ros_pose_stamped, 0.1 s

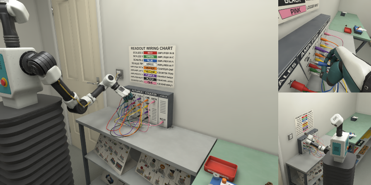R 551 -366 181, 46 -10 -88, -21 -98 0, 2, tips 18 34 106, 19 58 108, 6 45 63, -10 43 56, -22 42 52. Base. Camera -533 -979 595, 86 42 -28, 43 -90 -2
pose: {position: {x: 0.5511, y: -0.3655, z: 0.1806}, orientation: {x: 0.965, y: -0.100, z: 0.243, w: 0.026}}
gripper: {position: 0.0025}
thumb: {thumb_x: 0.0176, thumb_y: 0.0341, thumb_z: 0.1061}
index: {index_x: 0.0187, index_y: 0.0582, index_z: 0.1080}
middle: {middle_x: 0.0062, middle_y: 0.0449, middle_z: 0.0633}
ring: {ring_x: -0.0100, ring_y: 0.0431, ring_z: 0.0561}
little: {little_x: -0.0221, little_y: 0.0421, little_z: 0.0515}
base: {forward: 0.0000, left: 0.0000, turn_left: 0.000}

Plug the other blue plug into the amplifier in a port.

pose: {position: {x: 0.5529, y: -0.3653, z: 0.1796}, orientation: {x: 0.965, y: -0.121, z: 0.229, w: 0.032}}
gripper: {position: 0.0000}
thumb: {thumb_x: 0.0177, thumb_y: 0.0392, thumb_z: 0.1041}
index: {index_x: 0.0194, index_y: 0.0534, index_z: 0.1057}
middle: {middle_x: 0.0067, middle_y: 0.0449, middle_z: 0.0632}
ring: {ring_x: -0.0101, ring_y: 0.0433, ring_z: 0.0557}
little: {little_x: -0.0212, little_y: 0.0416, little_z: 0.0510}
base: {forward: 0.0001, left: 0.0000, turn_left: 0.000}
